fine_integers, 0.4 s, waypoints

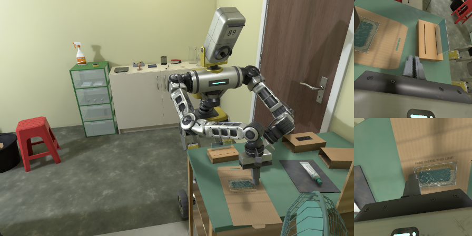R 601 -55 21, 18 6 -98, -18 -98 -9, 0. L 454 -20 39, -24 -67 -70, -97 22 12, 5. Base. Camera 1185 -508 638, -87 22 -44, 26 96 -4
60110,-5488,2058,-30374,2856,-2670,0,45419,-2033,3887,15544,-18431,5103,508,0,0,0

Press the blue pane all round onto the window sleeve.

60878,-5705,1475,-30359,2840,-2701,26,45437,-2028,3885,15542,-18431,5105,754,-5,-8,0
